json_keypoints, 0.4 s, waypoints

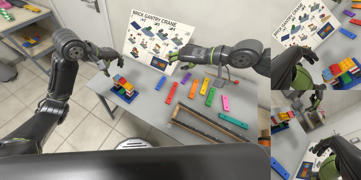R 444 -218 1010, 45 9 -89, 39 88 29, 44, tips 15 17 124, 23 76 125, 6 76 125, -10 40 66, -21 39 60. L 442 76 996, 9 -1 -100, -73 67 -7, 60, tips 15 -9 124, 24 -84 125, 6 -84 125, -10 -40 65, -22 -39 60. Base. Head -3 57. Camera 92 -6 1359, 54 -3 -84, -5 -100 0
{"right": {"points": [389.5, -228.6, 1116.0, 431.6, -245.9, 1000.5, 456.3, -190.0, 1018.8], "thumb": [14.7, 17.3, 124.1], "index": [23.4, 76.0, 125.4], "middle": [6.0, 76.1, 125.0], "ring": [-9.9, 40.0, 65.7], "little": [-20.9, 38.9, 59.5]}, "left": {"points": [432.1, 77.7, 1116.0, 412.9, 103.1, 993.6, 471.8, 49.1, 999.4], "thumb": [14.7, -9.0, 123.9], "index": [24.0, -84.4, 125.1], "middle": [5.8, -83.8, 125.3], "ring": [-9.8, -40.5, 65.4], "little": [-21.6, -38.8, 59.8]}, "base": [0.0, 0.0, 0.000], "head": [-0.051, 0.999]}

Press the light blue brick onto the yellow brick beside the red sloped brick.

{"right": {"points": [389.2, -228.1, 1116.0, 431.3, -245.6, 1000.4, 456.0, -189.5, 1018.7], "thumb": [14.9, 17.7, 124.1], "index": [23.4, 75.5, 125.4], "middle": [6.0, 75.2, 125.0], "ring": [-9.9, 40.0, 65.5], "little": [-21.1, 39.0, 59.0]}, "left": {"points": [435.8, 128.0, 1120.2, 388.5, 110.1, 1004.2, 448.6, 58.0, 1015.6], "thumb": [14.7, -8.8, 123.9], "index": [24.0, -84.8, 124.9], "middle": [5.8, -84.0, 125.3], "ring": [-9.8, -40.2, 65.4], "little": [-21.5, -38.7, 59.9]}, "head": [-0.049, 0.999]}
